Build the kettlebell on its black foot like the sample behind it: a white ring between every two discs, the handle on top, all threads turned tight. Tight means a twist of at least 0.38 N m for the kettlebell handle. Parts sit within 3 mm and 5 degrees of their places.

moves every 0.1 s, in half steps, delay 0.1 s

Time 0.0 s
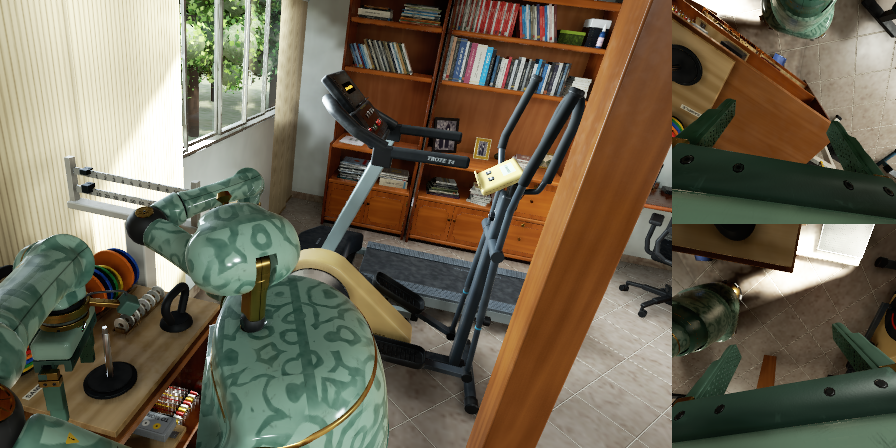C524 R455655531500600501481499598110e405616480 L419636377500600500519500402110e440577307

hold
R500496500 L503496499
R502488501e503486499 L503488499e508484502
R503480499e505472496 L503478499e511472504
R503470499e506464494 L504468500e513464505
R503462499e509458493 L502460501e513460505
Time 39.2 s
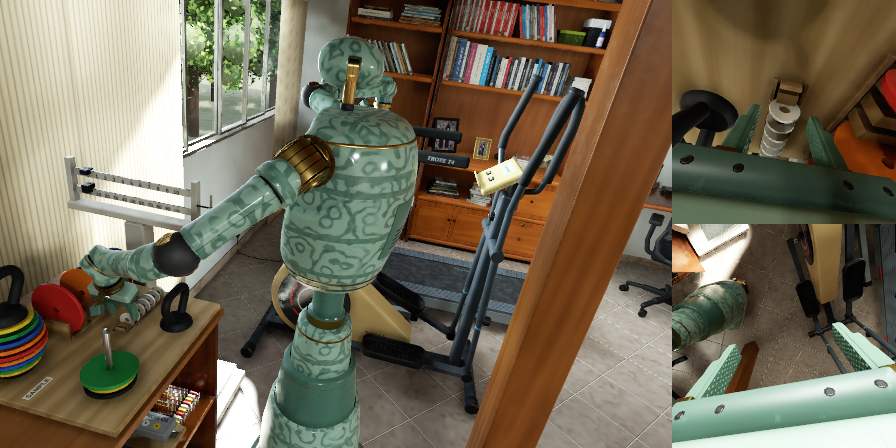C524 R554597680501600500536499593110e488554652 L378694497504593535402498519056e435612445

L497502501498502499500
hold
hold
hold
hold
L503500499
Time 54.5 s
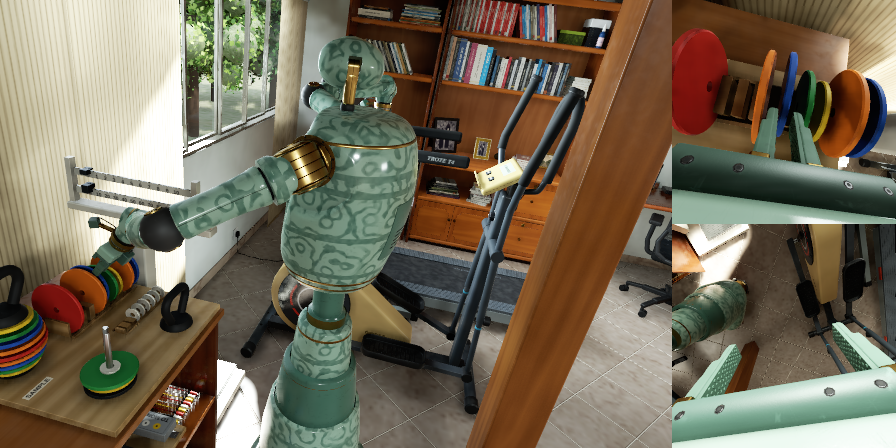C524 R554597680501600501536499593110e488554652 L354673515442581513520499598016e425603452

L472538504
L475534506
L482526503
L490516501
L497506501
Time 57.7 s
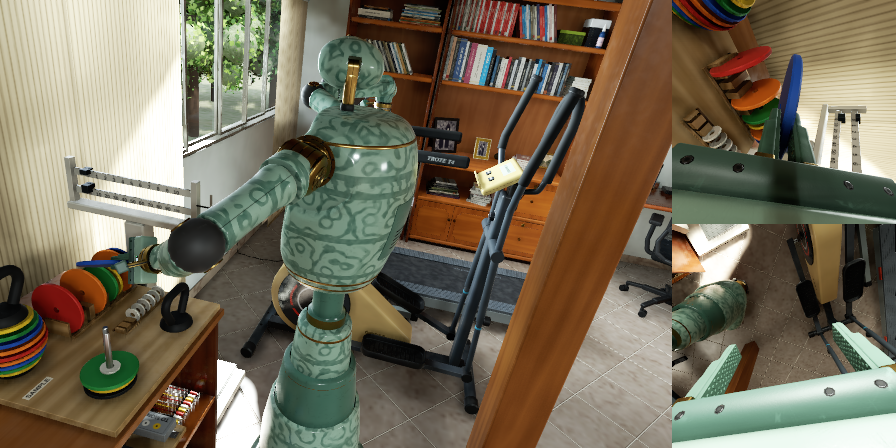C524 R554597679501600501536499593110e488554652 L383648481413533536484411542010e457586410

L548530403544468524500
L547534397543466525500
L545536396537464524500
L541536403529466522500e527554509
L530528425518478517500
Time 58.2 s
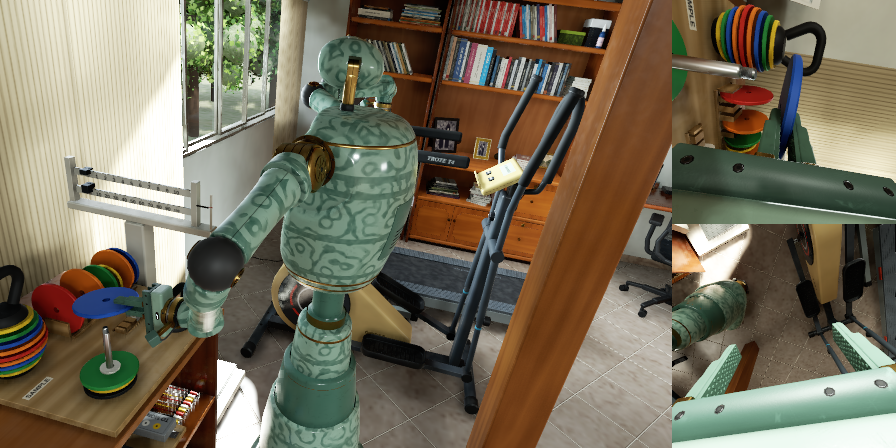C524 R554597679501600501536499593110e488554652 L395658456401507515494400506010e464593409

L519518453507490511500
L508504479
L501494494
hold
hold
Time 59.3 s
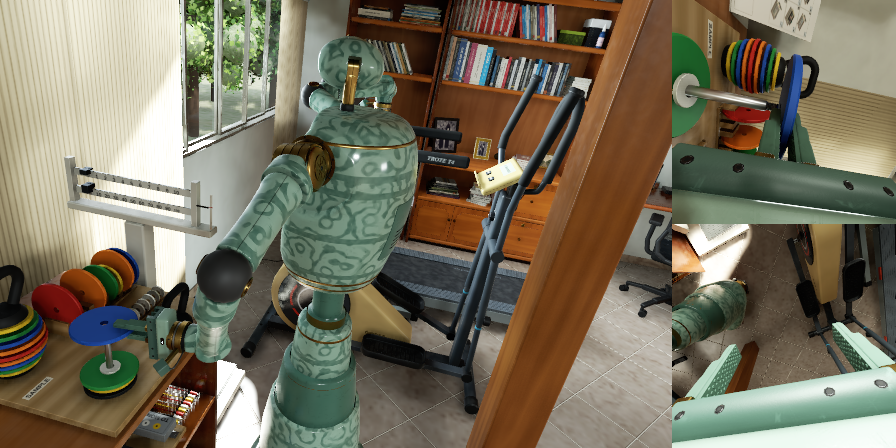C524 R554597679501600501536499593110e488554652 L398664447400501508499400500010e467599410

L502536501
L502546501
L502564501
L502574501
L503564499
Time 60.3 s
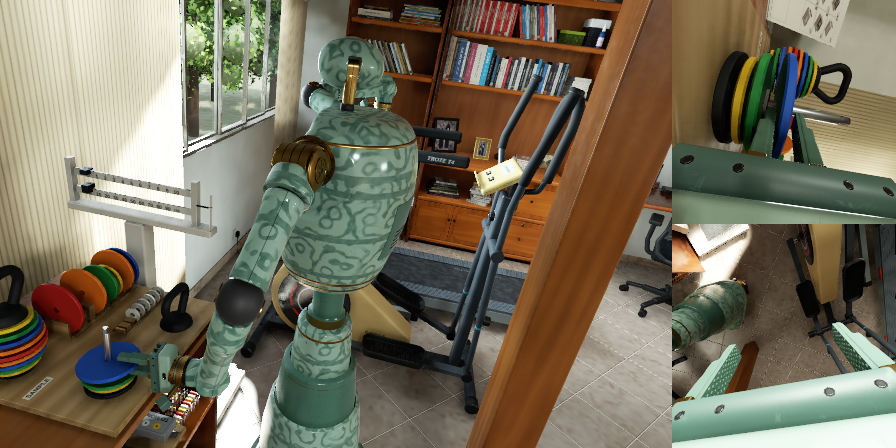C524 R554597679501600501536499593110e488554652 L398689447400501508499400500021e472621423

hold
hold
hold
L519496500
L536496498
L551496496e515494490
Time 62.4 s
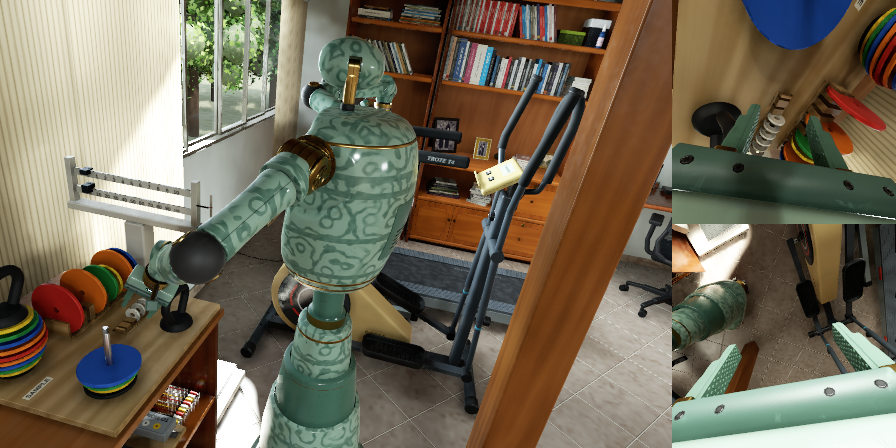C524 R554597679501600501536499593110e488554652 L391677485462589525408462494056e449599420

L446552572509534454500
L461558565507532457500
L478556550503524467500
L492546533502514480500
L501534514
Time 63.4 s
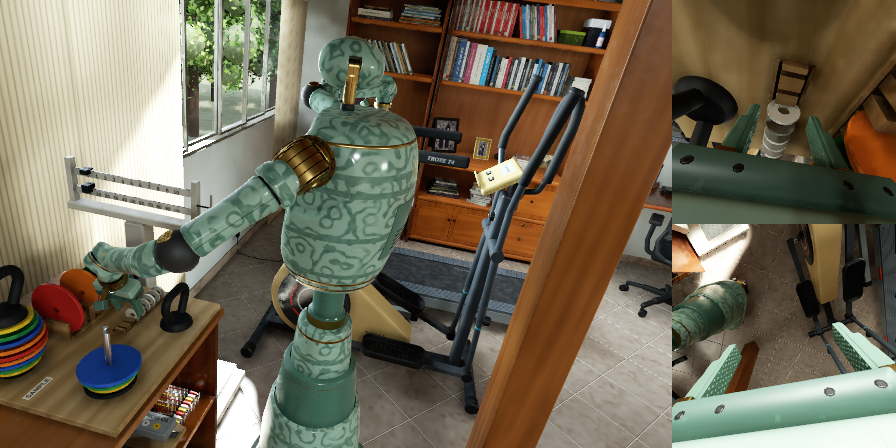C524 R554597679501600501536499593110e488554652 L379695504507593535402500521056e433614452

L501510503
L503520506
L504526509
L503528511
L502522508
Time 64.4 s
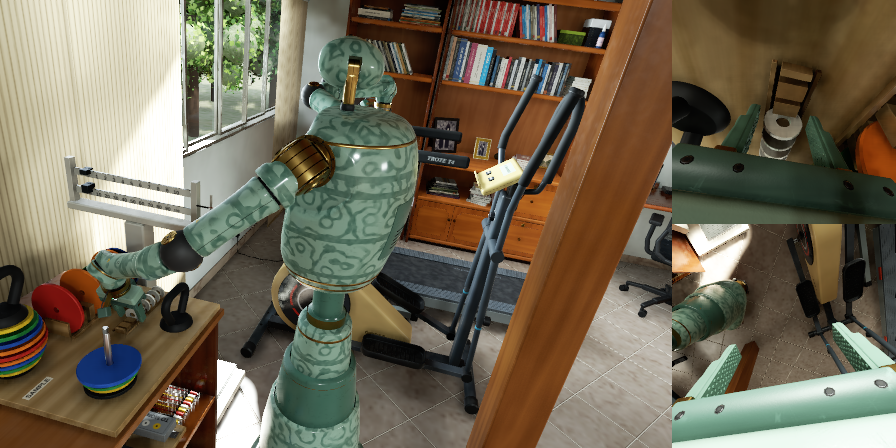C524 R554597679501600501536499593110e488554652 L380702506507593536402500521056e433617458

L500500500500500500460
L501500498500500500490
L501498498500500500490
L501498498500500500490
hold
hold
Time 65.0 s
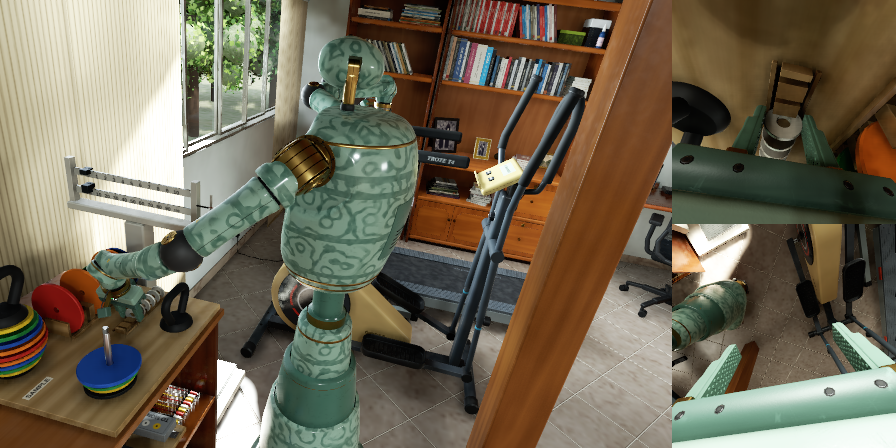C524 R554597680501600501536499593110e488554652 L380702506507593536402500521043e433617458

L500500500
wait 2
L502484501
L500466500497502501500
L500442493491508507500
L501424487486514515500
L502420478479524524500
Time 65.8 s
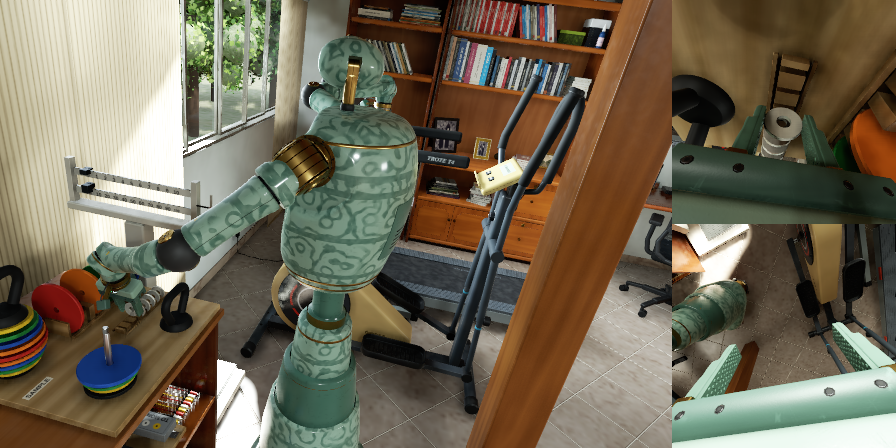C524 R554597680501600500536499593110e488554652 L380695506506594532403498523043e433614452

L501426470471530529500
L500430465467532532500e500454453
L501432459466532533500e500454456
L501436454468532535500e510462455
L503438451468532535500
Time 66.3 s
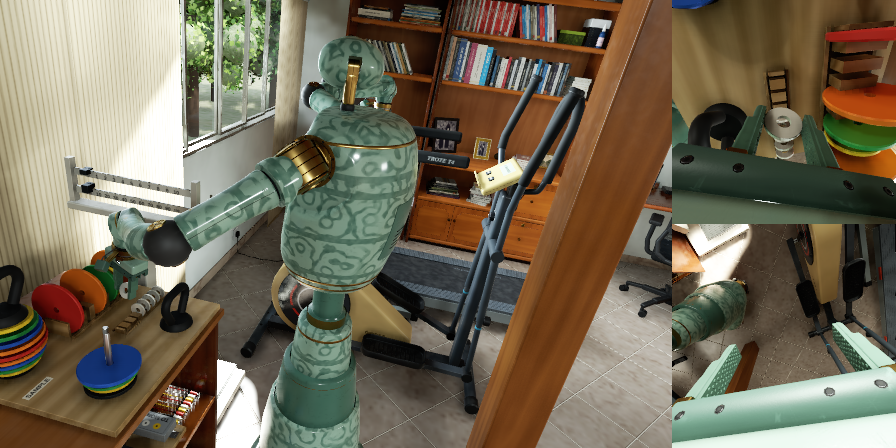C524 R554597680501600500536499593110e488554652 L380673496480598505418480554043e434600435

L507444446467530536500
L507450441469528537500
L507460437466528538500
L508468435466526538500
L513478431466524538500
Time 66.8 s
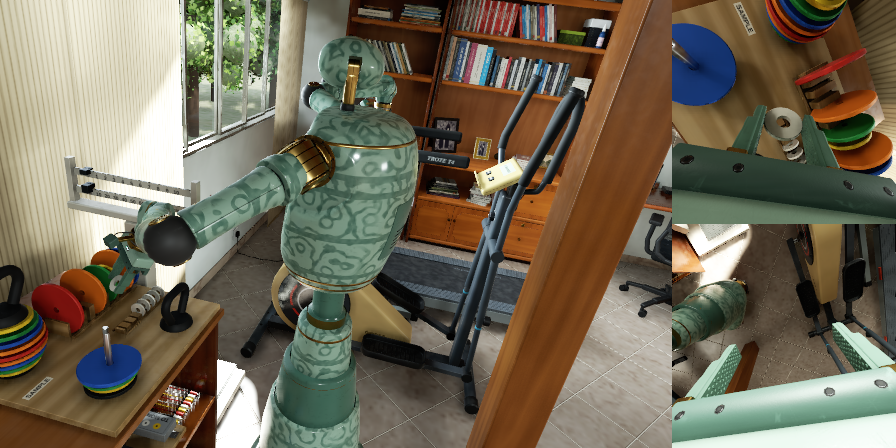C524 R554597680501600501536499593110e488554652 L382660482449585489443476578043e440593425

L514486429465524540500
L515494428465524540500
L517504424465522540500
L520512423464520537500
L519518428466518533500
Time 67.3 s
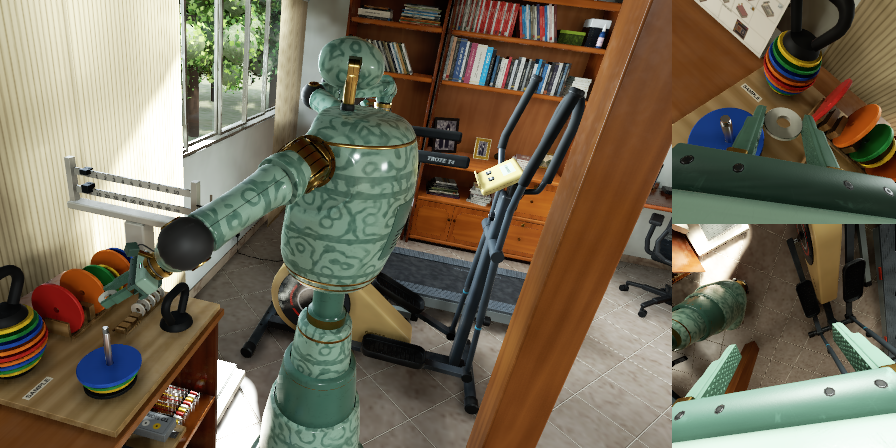C524 R554597679501600500536499593110e488554652 L386658460416551480471490595043e452589414

L517520443480514523500
L514516460491506511500
L508508479496502502500
hold
hold
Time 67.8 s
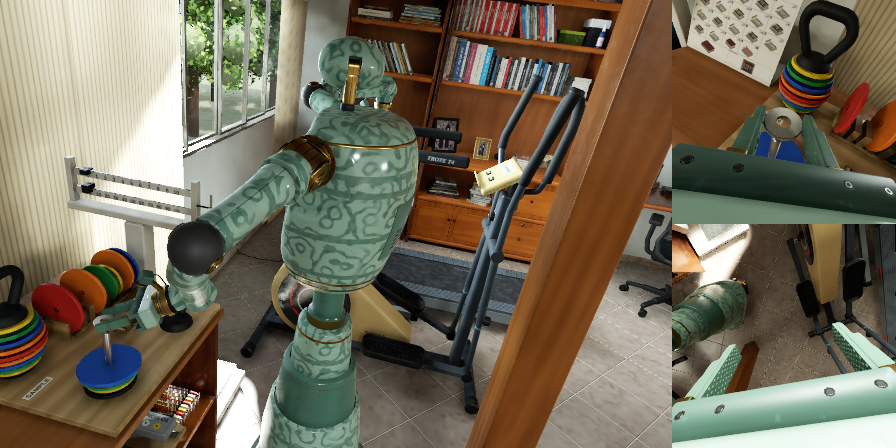C524 R554597679501600501536499593110e488554652 L389662448409536481480500598043e454589412

hold
hold
L500500500
L499502502
hold
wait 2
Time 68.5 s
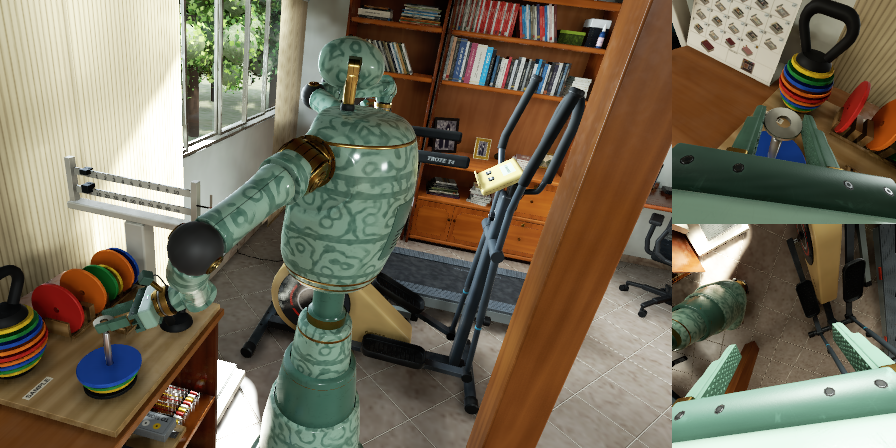C524 R554597680501600501536499593110e488554652 L389662449409536481480500598043e454589412

L503506499
L504514498
L503522499
L500528500
L500538500
L501548498
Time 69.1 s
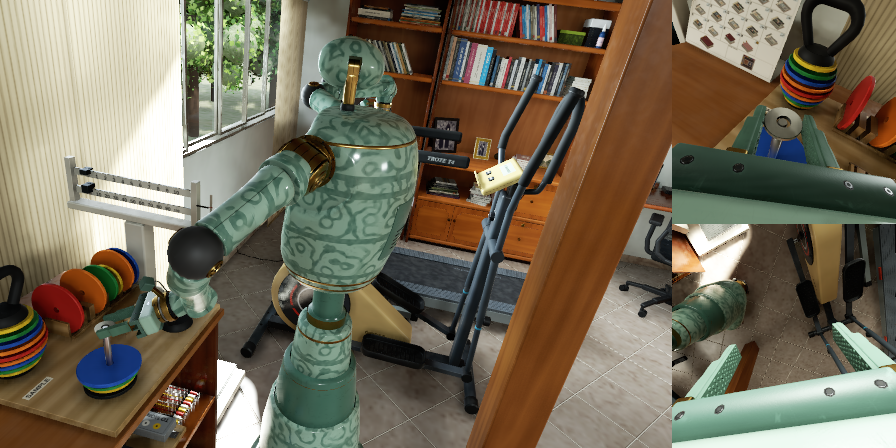C524 R554597679501600501536499593110e488554652 L389667448409536481480500598043e454592413

L503566499
L502580501e490556533
L502570501500500500500
L500550500
L501530498
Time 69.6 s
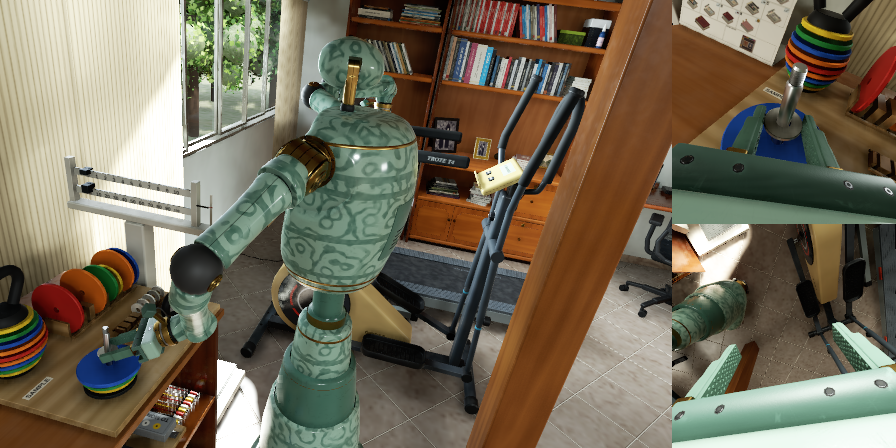C524 R554597679501600500536499593110e488554652 L389685448408535481479500598043e452605420

L503514499500500500510
L502504501500500500508
hold
hold
hold
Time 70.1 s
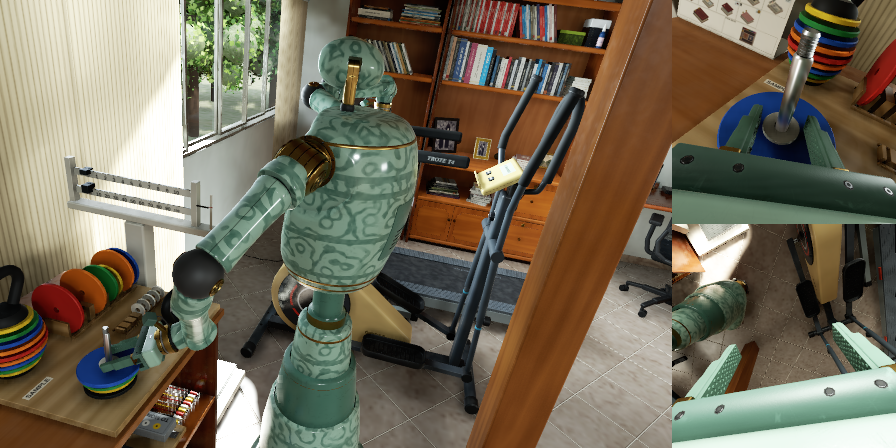C524 R554597680501600501536499593110e488554652 L390689448409536481479500598051e452608423

hold
L512488503
L525472508499500497500
L534446525500498488500
L534424545502496480500
L515416569504496474500
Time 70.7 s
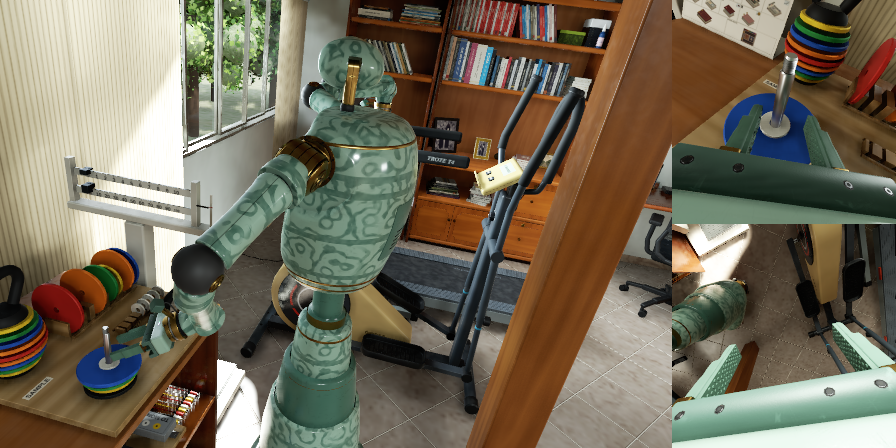C524 R554597679501600501536499593110e488554652 L395681452411541480479501598051e453603419

L490418587503500472500
L465430598502508473500
L446444603503512476500e455494529
L430460603504516477500
L419474601504522477500
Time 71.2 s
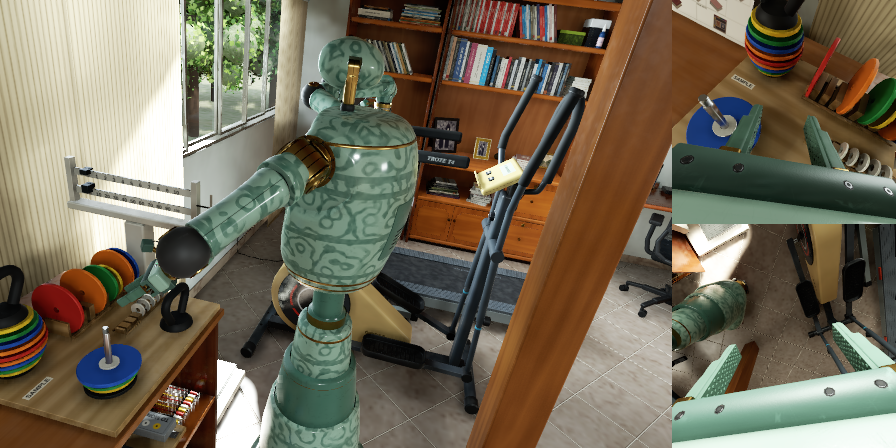C524 R554597679501600501536499593110e488554652 L388662478423562486485504599051e446596420

L412490597504526477500
L407506591504528477467
L407528582504532477500
L415544568503534479500
L441544542501524487500
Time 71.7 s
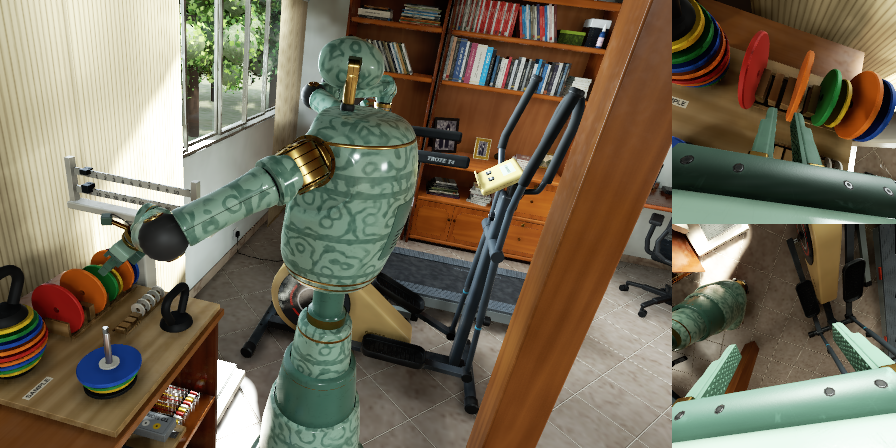C524 R554597680501600501536499593110e488554652 L364664503438578507512501599018e432598436

L466536517501512494500
L486522504
L497510498500502500500
hold
L501500498
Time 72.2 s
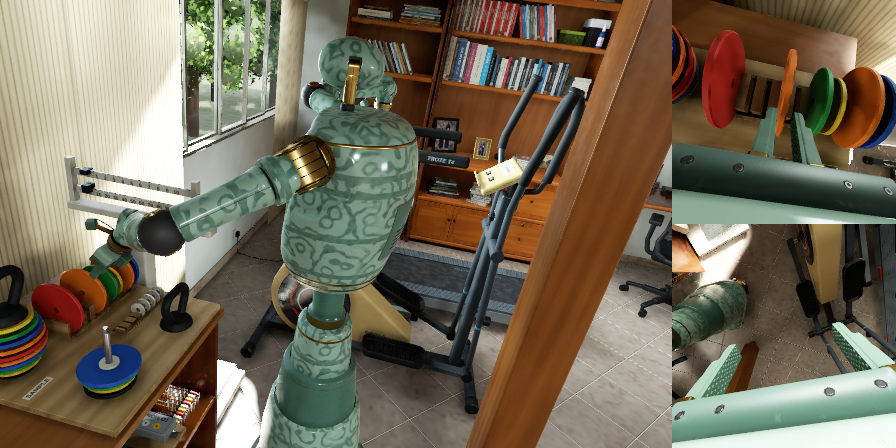C524 R554597679501600501536499593110e488554652 L357670507443581513521500598018e428600444

hold
hold
L502500497
hold
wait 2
L496506502500498500500
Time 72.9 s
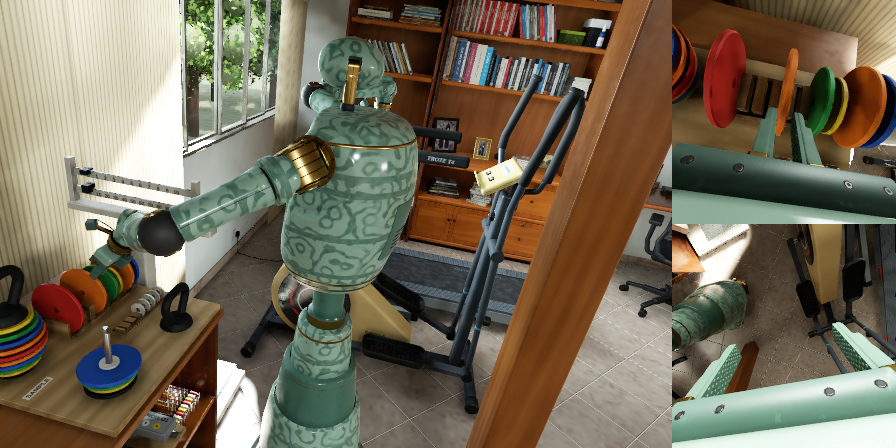C524 R554597679501600501536499593110e488554652 L357670507443581513521500598018e428600444

L491514504
L481528505
L474538505502500501500
L471540506
L472538504
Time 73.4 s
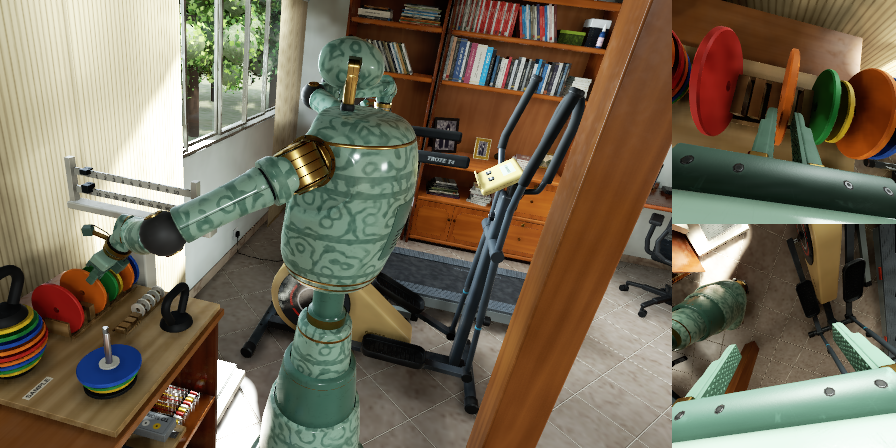C524 R554597680501600501536499593110e488554652 L353676508442581512520499598018e427603449

L482526503
L493512500
hold
hold
L500498500500500500482
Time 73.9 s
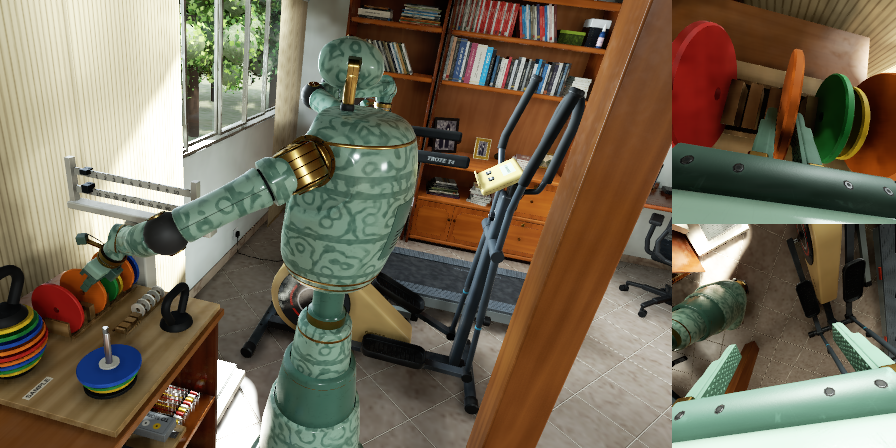C524 R554597680501600501536499593110e488554652 L349682509442581513520499598018e426606455

hold
hold
hold
hold
hold
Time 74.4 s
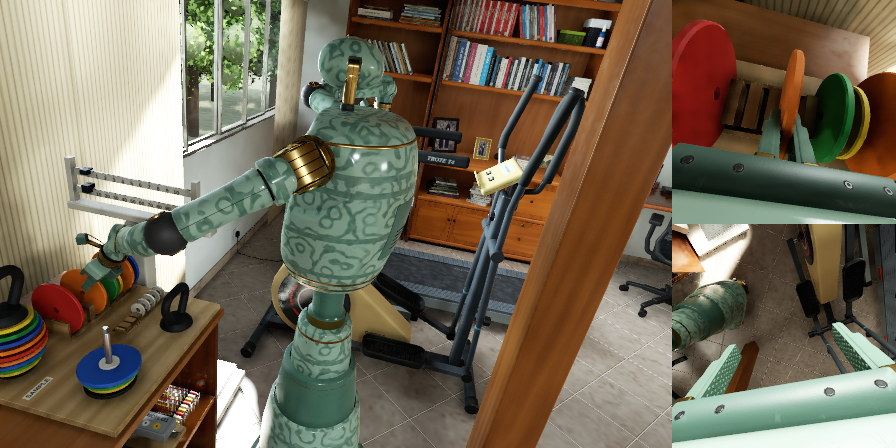C524 R554597680501600501536499593110e488554652 L349682509443581513520499598010e426606455

hold
hold
L498496499
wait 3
L500480500
L503460499
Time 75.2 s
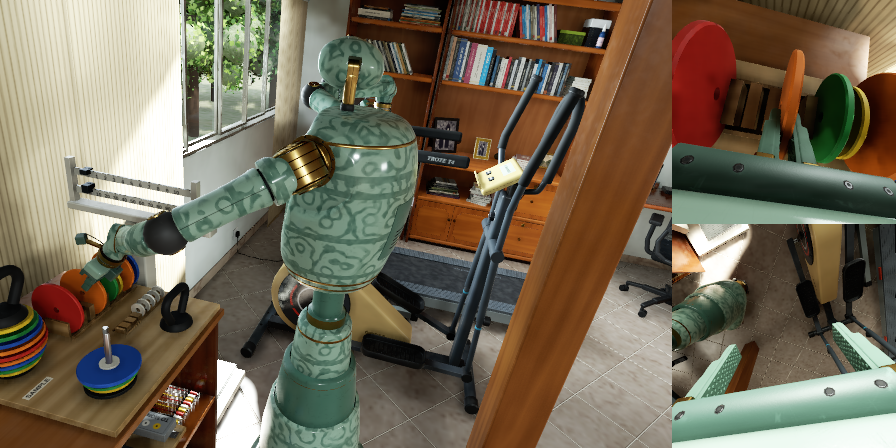C524 R554597680501600501536499593110e488554652 L349682509443581513520499598010e426606455

L507432500
L516412496502498504500
L531396486515488506500
L541400478528476512500
L542424472536468514500
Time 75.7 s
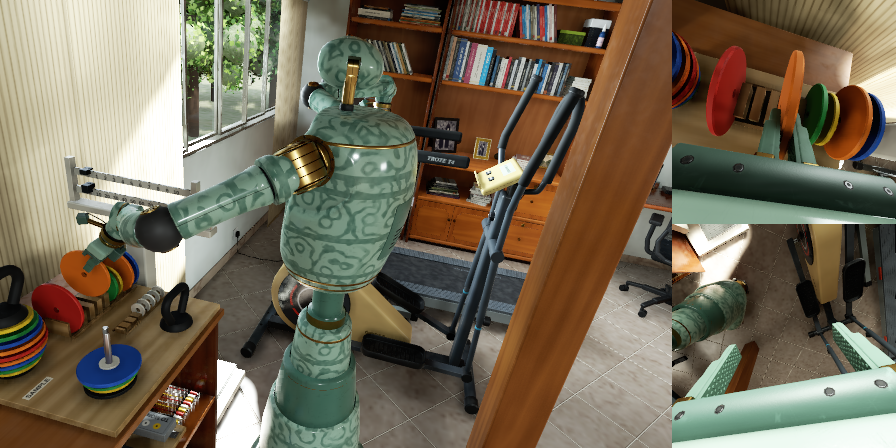C524 R554597680501600500536499593110e488554652 L355661506440578515511490599010e429597440

L541446471540464514500
L540458468542464516500
L539466465544466517500
L542472460544466517500
L545476455543466518500
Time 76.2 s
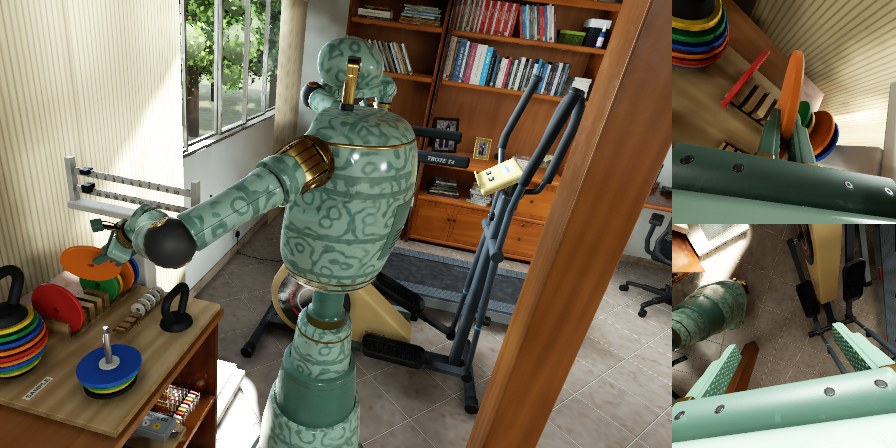C524 R554597680501600500536499593110e488554652 L365652497426564520485455588010e439596427

L547482449543468521500
L548488447543470521500
L550494443543470521500
L548498438544470524500
L549504433544472528500
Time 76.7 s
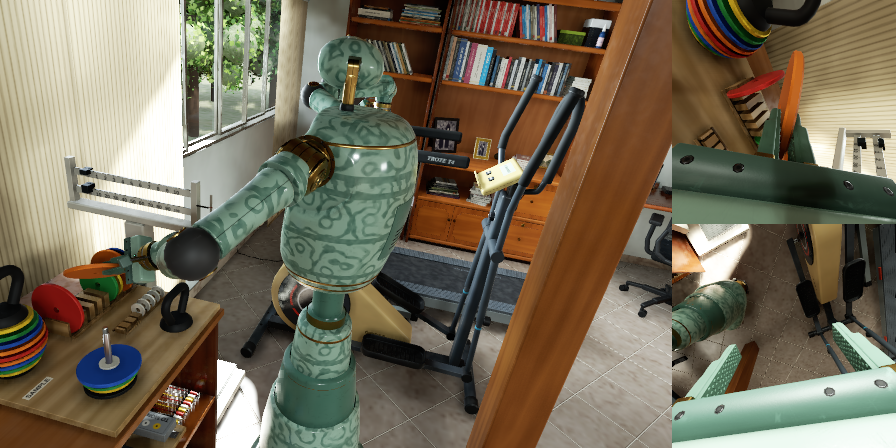C524 R554597679501600501536499593110e488554652 L377650482411542517473421555010e452593415

L551510430543474530500
L552518424540474531500e527516493
L552522419538474534500
L552528417536474533500
L548534419532476528500
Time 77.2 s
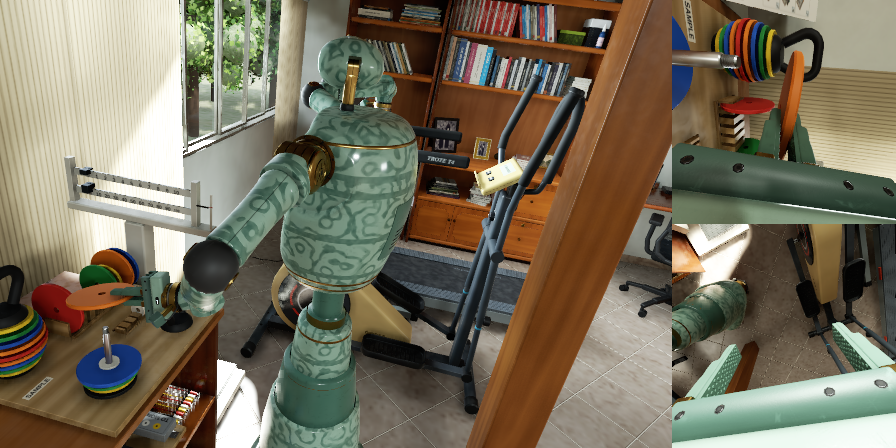C524 R554597679501600501536499593110e488554652 L391656461401511503489401513010e461596411

L538526436518484520500
L524516459506494510500
L511504481501498505500
hold
hold
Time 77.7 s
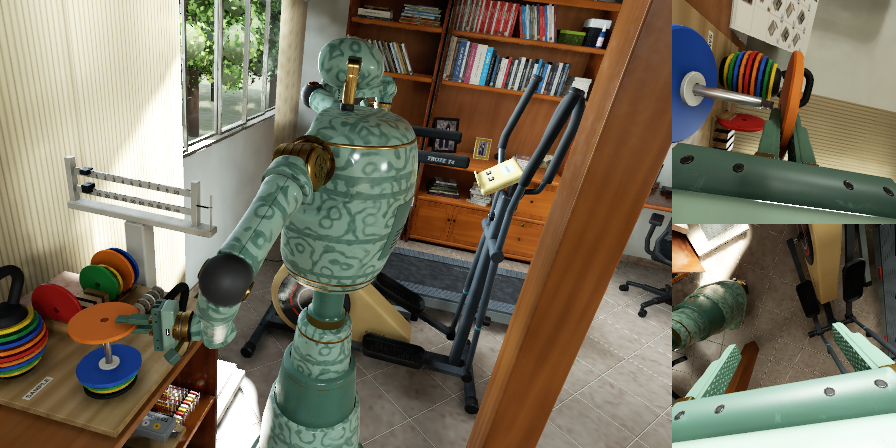C524 R554597679501600501536499593110e488554652 L398662448400502493498400499010e468602411

hold
L501494498499500506500
L501496498
L503502499499500506500
L502512501
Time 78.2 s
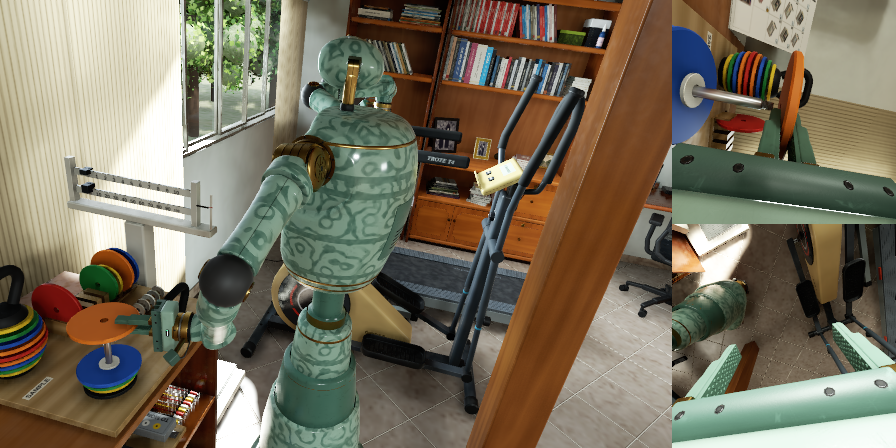C524 R554597679501600501536499593110e488554652 L398662448400501493499400500010e468603412

L502520501
L500526500
L502532501
L502544501
L503560499
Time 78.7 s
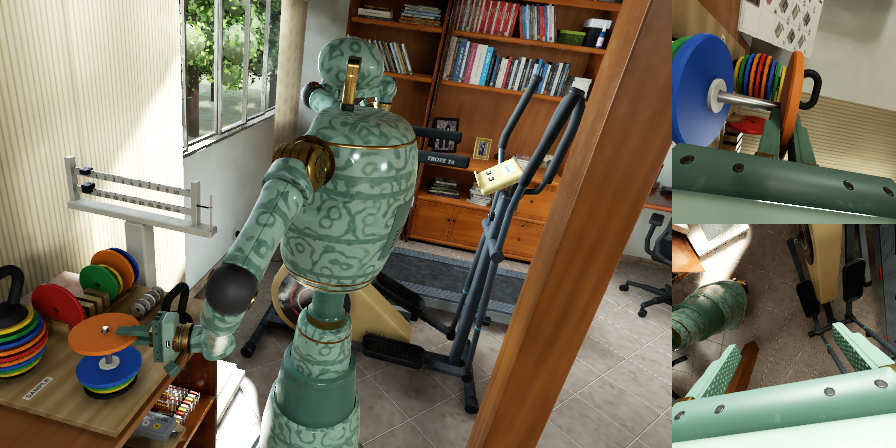C524 R554597679501600501536499593110e488554652 L398671448400500494500400500010e469609415

L502560501e504550537
L502548501
L502526501
L503510499
L502502501499500502510
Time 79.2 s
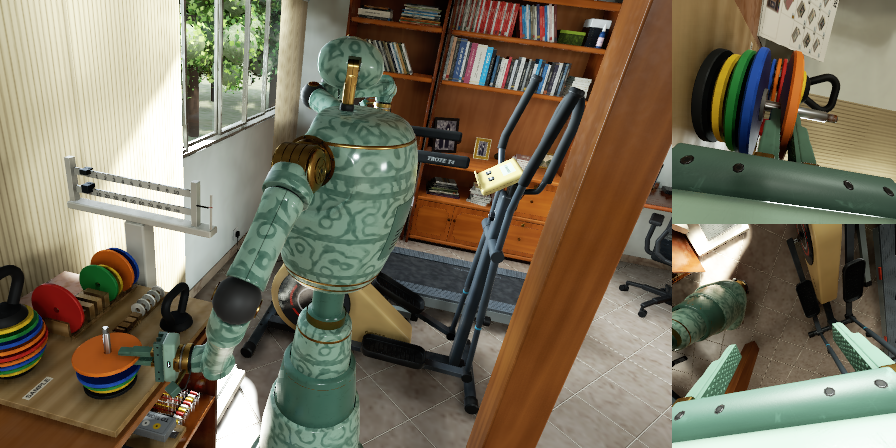C524 R554597679501600501536499593110e488554652 L398685448400501493499400500010e471620423

hold
hold
hold
L501496498501500503500
hold
hold
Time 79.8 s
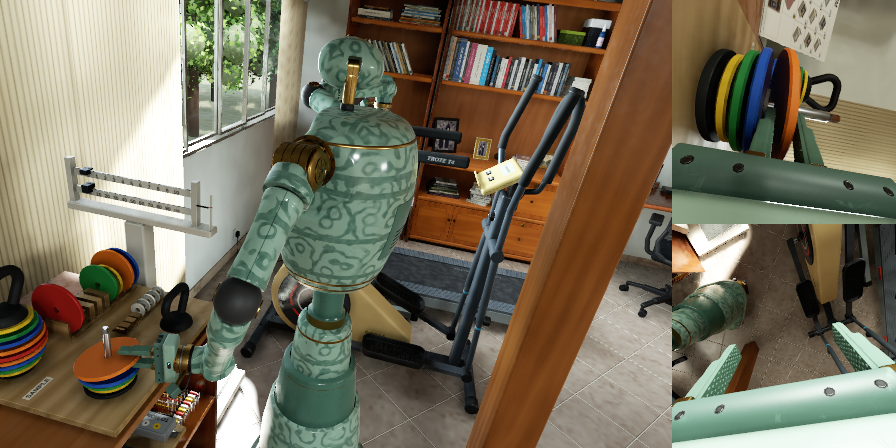C524 R554597679501600501536499593110e488554652 L398685448400501494499400500021e471621423

L516496500
L534496501
L549496503
L557494506
L562482509500498496500
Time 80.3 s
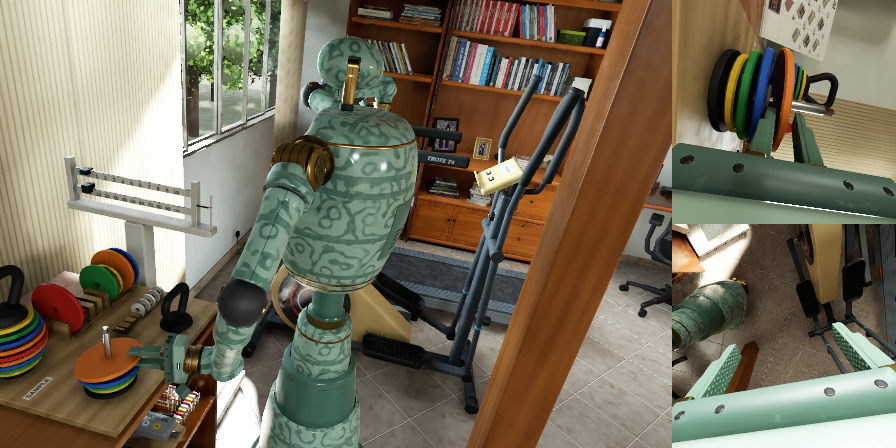C524 R554597679501600501536499593110e488554652 L405685448400500493500400500021e473620422

L559466510503496488500
L542456516505494473500
L519454523509492457500
L496458535513492447500
L477462547514496445500
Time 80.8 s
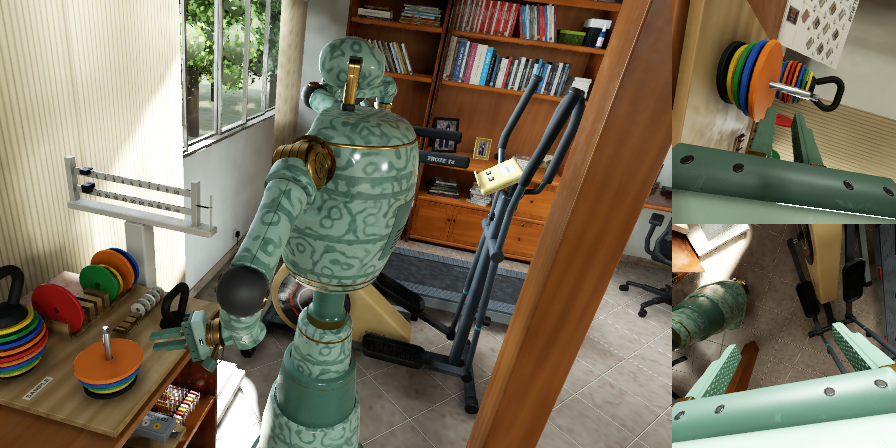C524 R554597679501600501536499593110e488554652 L416675453404527489474404494020e474608413

L459470557517500447500
L449478567520504447500
L439488576520510447500
L434498580519516448536
L432508583518520450500e450512529
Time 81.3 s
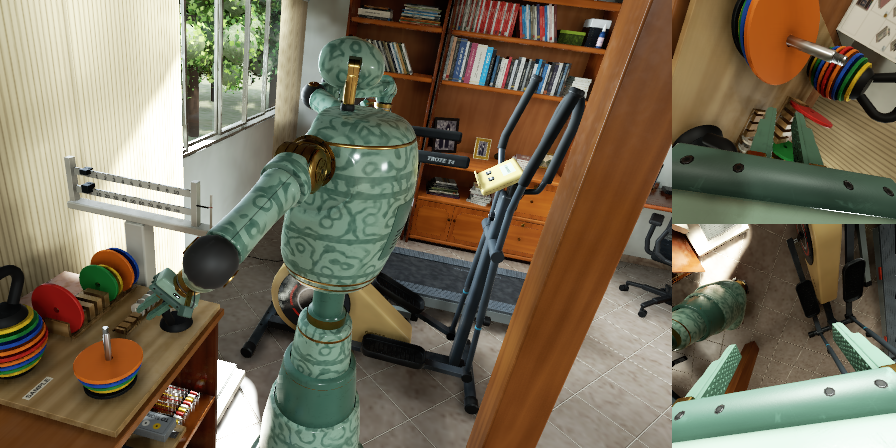C524 R554597680501600501536499593110e488554652 L402669471429571501430431484021e461594410

L433518586517524452500
L436530585517528452500
L442540582516530454500
L452550576513532454500
L464558572510534455500
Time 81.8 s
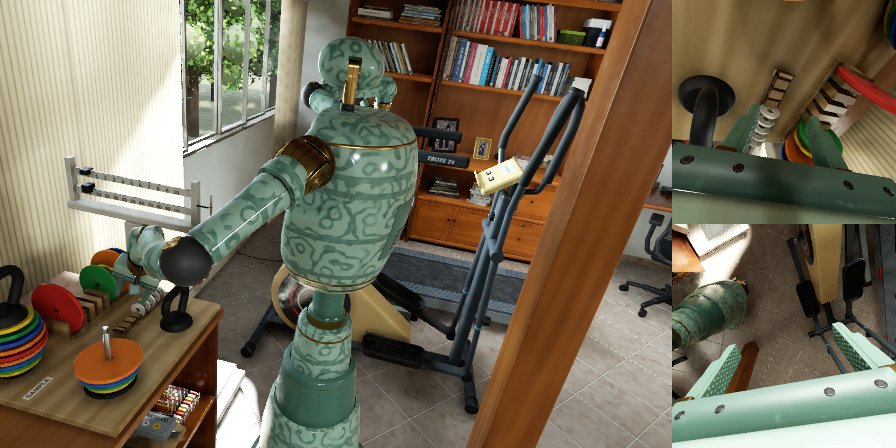C524 R554597679501600501536499593110e488554652 L385677494470592526405470498056e446602423

L476566565508532458500
L487568557507528465500
L498558538503518479500
L502542520501508491500
L504522505
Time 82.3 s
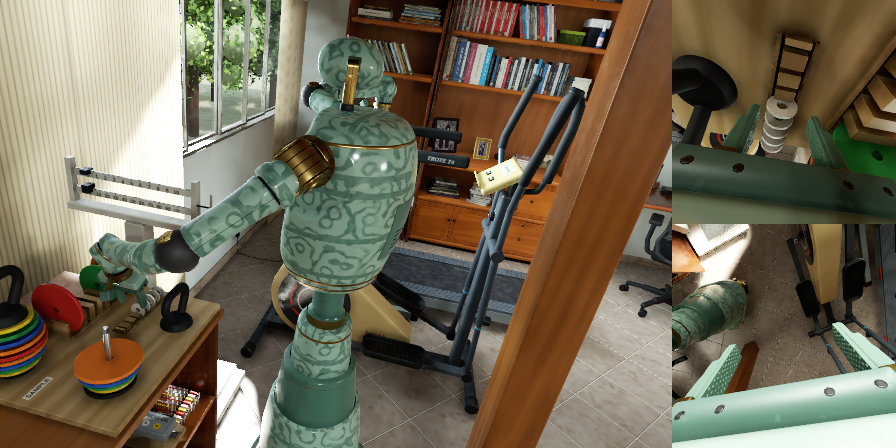C524 R554597680501600500536499593110e488554652 L380693510507593535402500521056e433614452

hold
hold
hold
L500500500
hold
L502506501
